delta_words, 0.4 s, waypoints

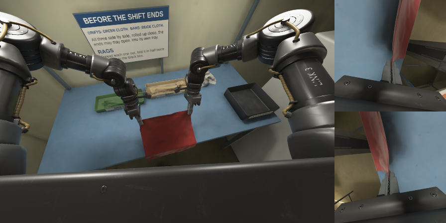R 126 540 343, -4 92 -39, -22 37 90, 2. L -143 541 276, 19 92 -34, 20 -37 -91, 2. Base. Head -3 57. Camera 672, 0 84 54, 100 0 0

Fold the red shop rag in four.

R left 9 down 41 away 36 tipaway 4 tipleft 1 open 3 L left 8 down 41 away 37 tipaway 4 tipleft 1 open 1 B500500500
